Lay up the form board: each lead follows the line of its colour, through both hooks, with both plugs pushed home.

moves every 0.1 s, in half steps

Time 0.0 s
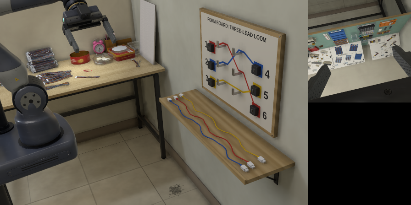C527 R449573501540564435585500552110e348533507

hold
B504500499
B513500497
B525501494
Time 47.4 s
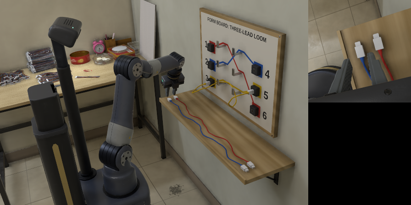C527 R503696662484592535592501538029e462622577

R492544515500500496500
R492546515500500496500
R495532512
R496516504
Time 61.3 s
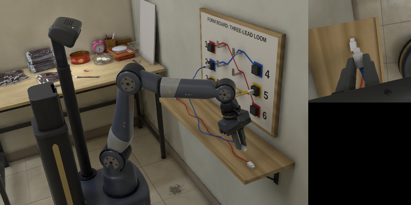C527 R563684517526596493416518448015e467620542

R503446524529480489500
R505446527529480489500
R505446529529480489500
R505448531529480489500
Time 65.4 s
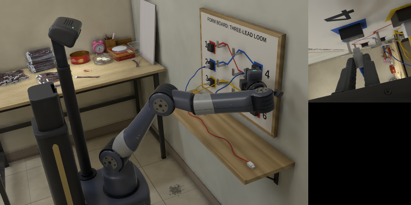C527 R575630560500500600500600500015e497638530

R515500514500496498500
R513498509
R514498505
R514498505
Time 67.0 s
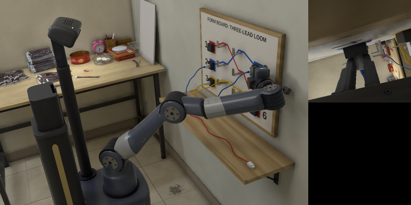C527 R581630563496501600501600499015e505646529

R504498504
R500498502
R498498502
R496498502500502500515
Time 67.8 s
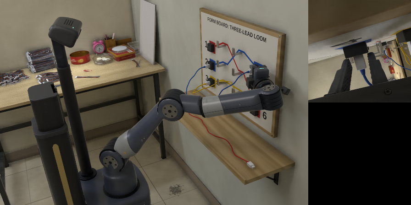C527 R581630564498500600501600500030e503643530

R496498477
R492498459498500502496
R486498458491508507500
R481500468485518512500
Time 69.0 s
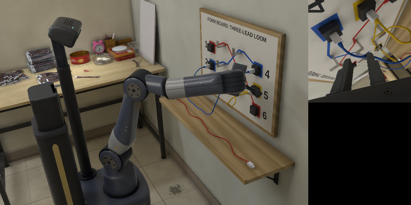C527 R565633556527538588468590471026e473622536

R450520519476522518500
R449524523476522518500
R451528525476520518500
R453532527478522518500
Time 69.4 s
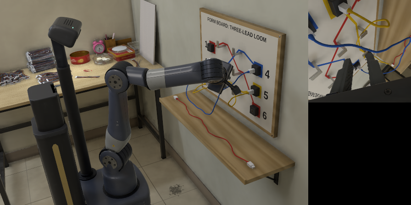C527 R555639561534557575451579463026e456617544

R453536529478522518500
R455540531476522518500
R458544534476522516500
R458548536478522516500
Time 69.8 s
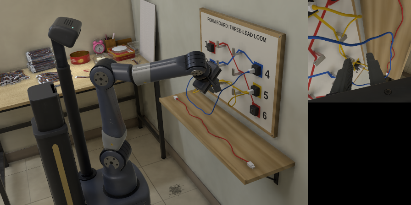C527 R546646567537571560437567461026e442615549

R460552536478522516500
R464556538476522516500
R468562541476522516500
R474564541476524516500
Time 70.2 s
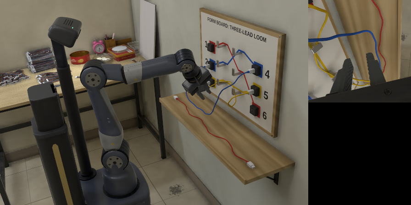C527 R538658575537584541423552462026e433615549

R480566540476524514500
R484568541477522512500
R488558535481520510500
R493542525485516507500
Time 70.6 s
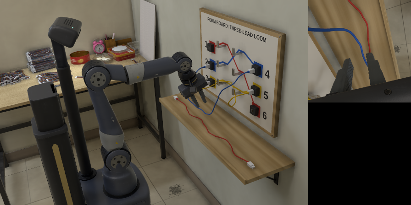C527 R534674585533593517412537470026e436615548

R497522512
R498506502498502502500
hold
R500500500
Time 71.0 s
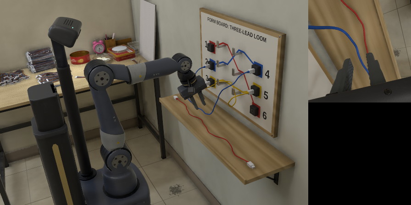C527 R534677586532594513410534472026e437615548

R500500500
hold
R500500498
hold
hold
R500500500
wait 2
R510520503
R517540508502500502500
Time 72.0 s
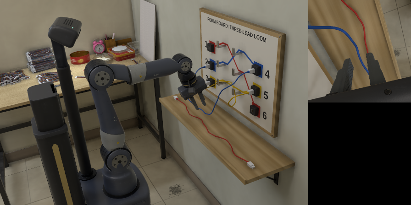C527 R535679587532594513410534472026e438615549

R519544508
R514536503
R506520501
R502506500
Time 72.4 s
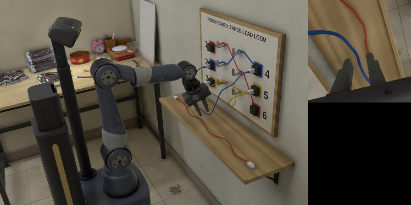C527 R538686588531594513410534472026e443615550

hold
R500500500500500500497
R500498498500500500497
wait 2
R498500500500500500474
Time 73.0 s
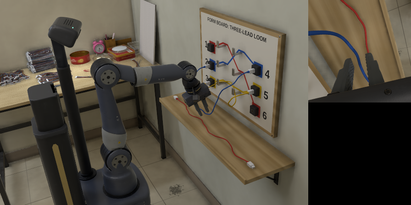C527 R538686588531594513410534472023e443615550

hold
hold
hold
hold
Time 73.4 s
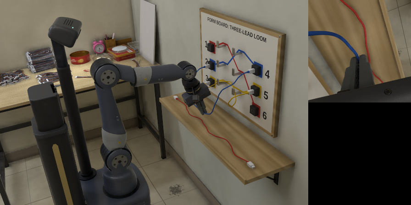C527 R538686588531594513410534472003e443615550

hold
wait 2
R494472495500498496500
R489444489501496494500
R484418484499496492500
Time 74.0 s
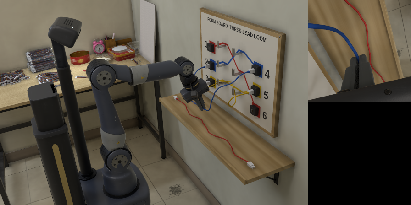C527 R536679587534593514412537471003e439615549

R482404484499496492500
R486394484499494488500
R493392485500490484500
R507394491500488480500
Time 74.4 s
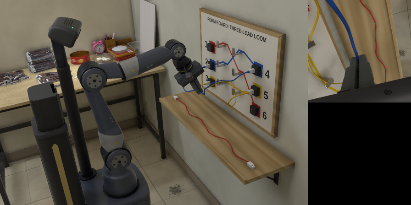C527 R533659584541590515417544466003e431616546

R520394498501486474500
R532398501499484470500
R538404502499482468500
R544408505502482466500
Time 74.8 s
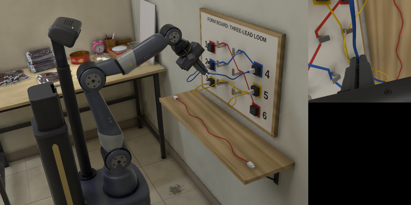C527 R540634584559578522435562456003e430616546

R544408505502482466500
R544410505500482466500
R546412507500484466500
R553428514501484468500
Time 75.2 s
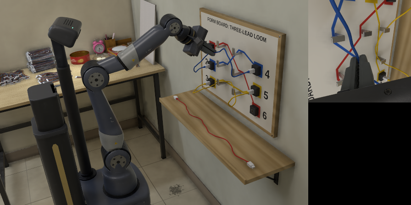C527 R550615585573561530458575449003e434615548

R564446519501482468500
R574470526499484468500
R576484528501486472500
R566496525502492484500
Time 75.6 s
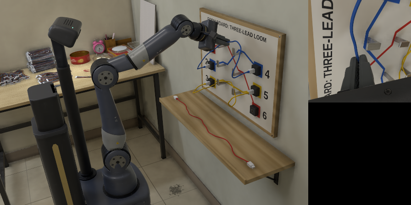C527 R565609591580545539481581445003e442615550

R556500520501496494500
R538502520500496498500
R520508518500492500500
R502514520500486500500
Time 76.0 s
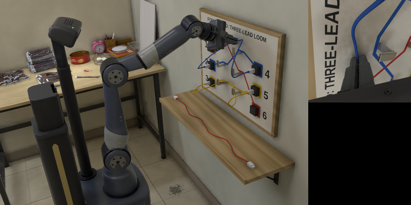C527 R572610595579545543484581444003e451616552

R494522521500482500500
R492536515500488500500
R493548505
R494554499502498500500
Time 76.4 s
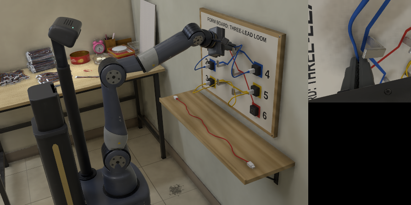C527 R571618598575544548489581443003e449616551

R492550499502500500500
R482538502506506503500
R469520509510514505500
R465514510513518507500
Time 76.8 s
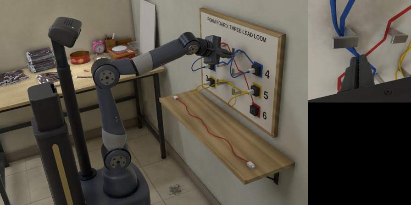C527 R568625599577543547485584447003e443615550

R465514512516516506500
R466514515516516506500
R468514519513516507500
R468516521513516507500
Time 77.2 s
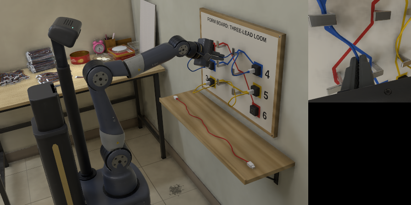C527 R560629603581542541474588461003e436615548

R471516525514518505500
R492510539514518505500
R517506552514516505500
R538508544510512505500
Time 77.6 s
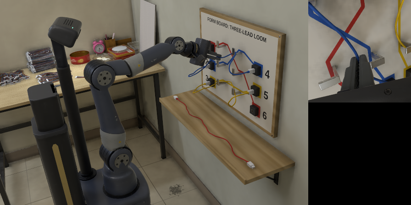C527 R560631612584542534466590473003e438615548

R544508525502506500500
R532514501492502497500
R514518485483500492500
R502520484477494492500
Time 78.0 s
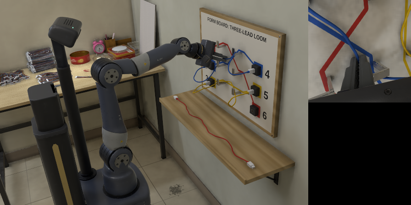C527 R566635612586542530468589466003e444615552

R499522490477490492500
R497522494477488492500
R495520493479490492540
R496512496486494495500
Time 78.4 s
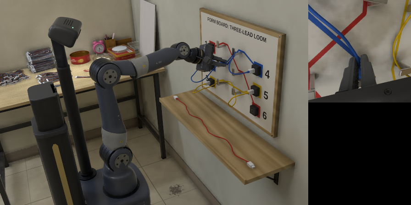C527 R565639611586542529477583450012e442615551

hold
hold
hold
hold
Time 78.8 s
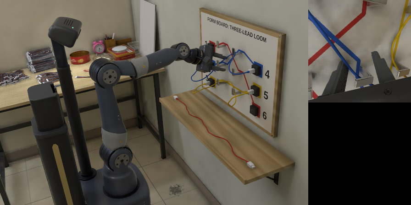C527 R565640611586542529477583449043e442615551

hold
hold
R500496498
R496482498
R490470495
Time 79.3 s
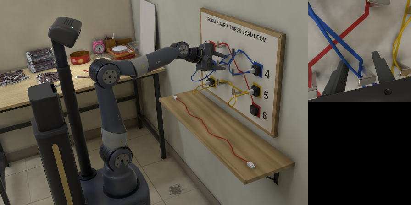C527 R564637611586542529477583449043e442615551

R479470492
R467476489
R453474483
R448474480
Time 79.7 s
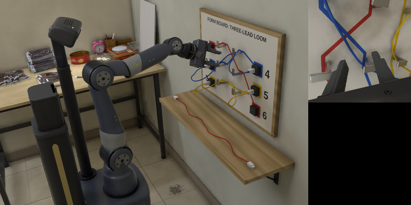C527 R558632609586542529477583449043e436615547

R463482486
R488494495
hold
hold
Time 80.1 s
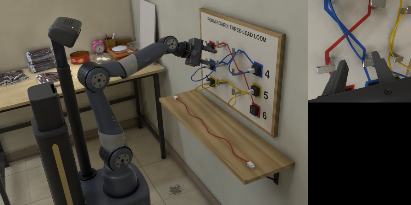C527 R553630607586542529477583449043e433616545

R492514477495502508487
R485530454492506515500
R477544433490510519500
R474552421487514525500
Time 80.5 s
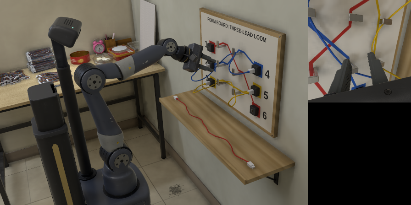C527 R549638596582553522465576446030e429616543

R473558411485514527500
R477558411485514527500
R483558410485516527500
R489560408485518527500
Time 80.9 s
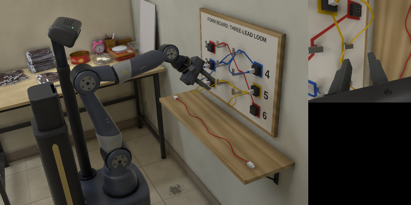C527 R545650577571570507445562444030e425617543

R497558409485516525500
R506558408485516525500
R513560409488514523500
R519560412490514521500
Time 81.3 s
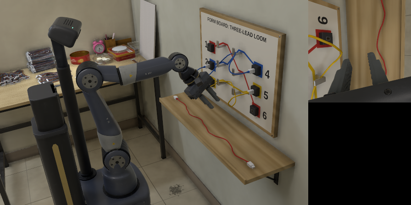C527 R546662560560580495431547445030e429616547

R527560412490514519500
R533560415490512519500
R539560420490512519500
R544560424490512519500
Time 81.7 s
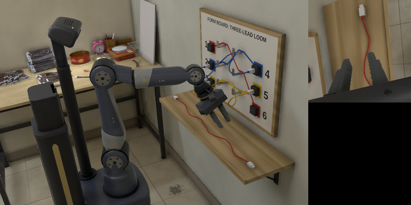C527 R554676540544588483419531450030e442615549

R550562427488512521500
R551564431488512521500
R555564437488514523500
R552560443488516523500
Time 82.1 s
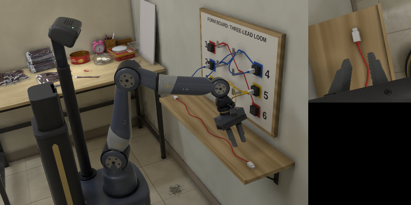C527 R565690525526592472411512456030e465619548

R543548458488514519500
R529534471491512513500
R516518484
hold
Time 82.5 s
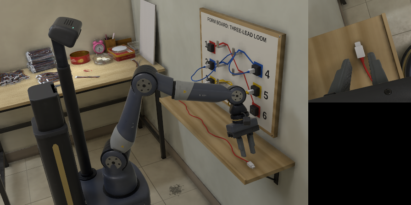C527 R571697520516592466407502462030e479624546

hold
hold
hold
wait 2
R500496502
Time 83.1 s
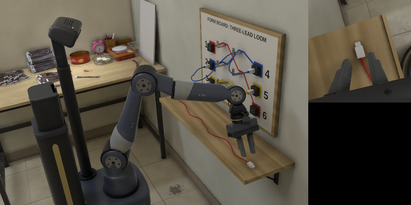C527 R571697520517592465407502462030e479624546

hold
hold
hold
R499524490498500504500
R502544482495502506500
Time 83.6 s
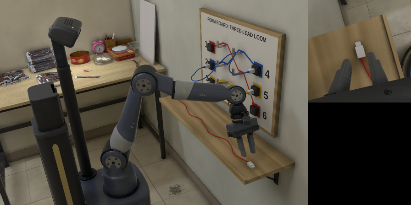C527 R571698519516592465407501462030e480624546

R504546482498502504500
R503534488500500502500
R499518492
hold
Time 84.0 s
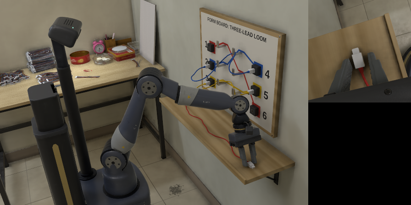C527 R571706516513592464407499463030e484627545

hold
R500498500500500500470
hold
hold
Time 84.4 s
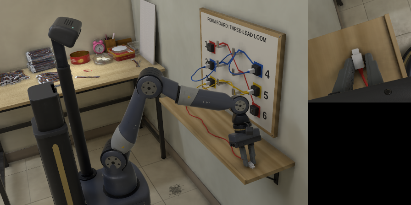C527 R571706516513592464407499463017e484627545

hold
hold
hold
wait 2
R494476501
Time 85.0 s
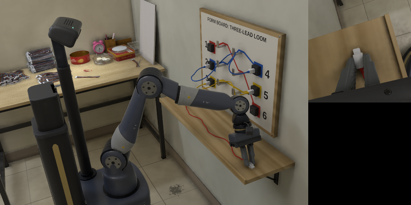C527 R571706516513592464407498463015e484627545

R488454503502498498500
R490450503513492495500
R492460503525486495500
R496468504531482493500
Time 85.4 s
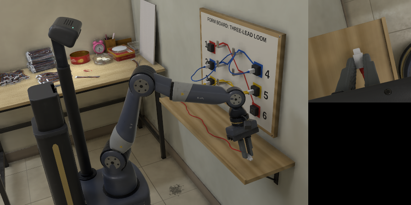C527 R569696517519595476410507456015e478624544

R499474506531480491500
R501476510529478491500
R501476514529478491500
R500476516531480491500
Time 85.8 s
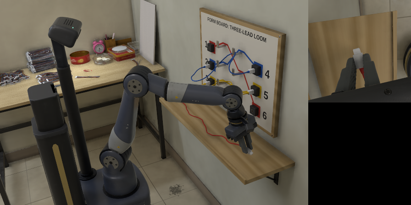C527 R570691520527596502420524445015e474622541

R500478518529480489500
R500478520529480489500
R502478522529480489500
R503480524531478489500
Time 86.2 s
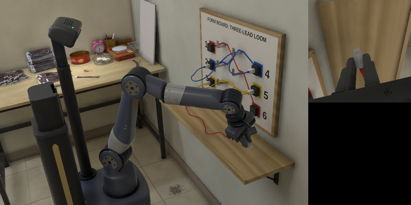C527 R570686524533591527431542441015e473622538

R501482526531478489500
R501482526529480489500
R501484528530480487500
R501484528530480487500
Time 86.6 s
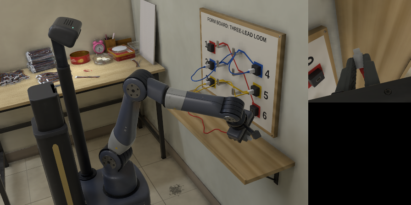C527 R571683530534579551446561443015e474623534

R501484528529480489500
R501486530529478489500
R501486532530478487500
R501486532530480487500
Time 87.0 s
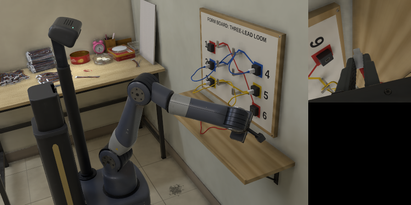C527 R571679537531562572461577450015e478626531

R501486532530480487500
R502488534530480487500
R502488534530480487500
R502490536530480487500
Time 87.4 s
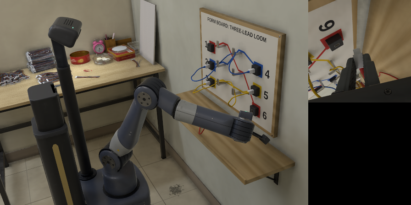C527 R572677543525545586474589462015e484629528

R502492536530480487500
R504492539530480487500
R506492541530480487500
R509492545530480487500
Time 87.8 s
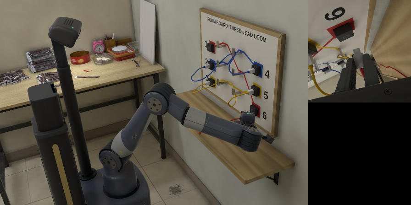C527 R573675553513520597490598481015e492635527

R509494545530482487500
R508496541528482487500
R508496535523486488500
R506498523515492493500
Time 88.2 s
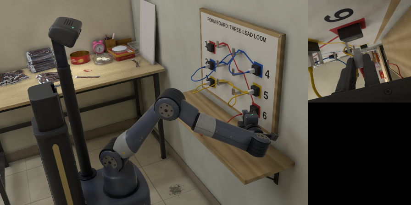C527 R575675561502501600500600499015e500641528

hold
R498498500
hold
hold
hold
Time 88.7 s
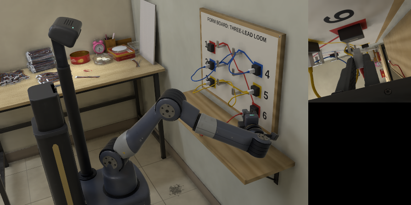C527 R575675561501500600500600500015e501642528

R508498503500498500500
R518498504500496500500
R517500506
R516500506
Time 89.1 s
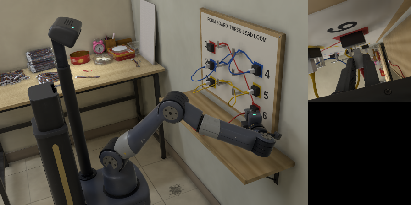C527 R578675562499500600500600500015e504645528

R515498508
R515498508
R519498510
R523498512
